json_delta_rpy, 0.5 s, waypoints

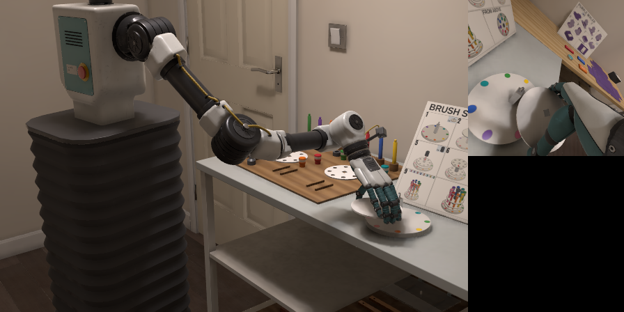R 330 -655 60, 0 0 -100, -27 -96 0, 96, tips 16 -22 117, 21 115 119, 3 114 122, -13 110 120, -28 104 103. Base. Camera -917 -1395 691, 67 67 -32, 70 -71 -3

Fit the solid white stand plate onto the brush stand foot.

{"arm": {"position": {"x": 19.5, "y": -6.7, "z": 62.7}, "rotation": {"roll": 0.2, "pitch": -0.6, "yaw": 15.0}, "thumb": {"thumb_x": -4.0, "thumb_y": 7.0, "thumb_z": 2.0}, "index": {"index_x": -0.9, "index_y": -12.6, "index_z": 4.9}, "middle": {"middle_x": 1.4, "middle_y": -7.8, "middle_z": 1.9}, "ring": {"ring_x": -0.1, "ring_y": -3.7, "ring_z": 1.0}, "little": {"little_x": 0.0, "little_y": 0.1, "little_z": 0.2}}, "base": {"forward": 0.0, "left": -0.1, "turn_left": 0.0}}
